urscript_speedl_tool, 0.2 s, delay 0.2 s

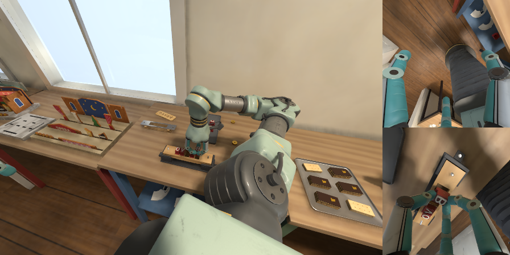R 25 455 397, -1 100 0, -24 -1 -97, 18, tips 0 -31 148, 8 6 145, -8 5 145. L -393 237 85, 0 100 0, 46 0 89, 142, tips 0 82 147, 71 -41 147, -71 -41 147. Base. Head -62 39. Camera 555, 0 64 77, 100 0 0

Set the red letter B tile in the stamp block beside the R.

speedl(in_tool([-0.003, 0.005, 0.024, 0.00, 0.00, 0.00]), a=5) # right
rq_move(250) # right
set_thumb([0.000, 0.000, 0.000]) # right
set_index([0.000, 0.000, 0.000]) # right
set_middle([0.000, 0.000, 0.000]) # right
speedl(in_tool([0.000, 0.000, 0.000, 0.00, 0.00, 0.00]), a=5) # left
rq_move(0) # left
set_thumb([0.000, 0.000, 0.000]) # left
set_index([0.000, 0.000, 0.000]) # left
set_middle([0.000, 0.000, 0.000]) # left
set_base([0.000, 0.000, 0.00])
set_head([0.00, 0.00])
